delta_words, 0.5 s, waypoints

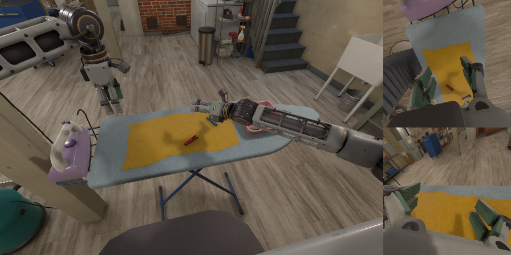R 47 475 594, -62 44 65, 76 55 35, 112. L -262 337 455, 0 100 1, -26 -1 96, 69. Camera 1446, 0 71 70, 100 0 0

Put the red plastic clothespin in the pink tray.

R left 27 down 28 near 9 tipnear 24 cw 12 tipleft 1 L right 0
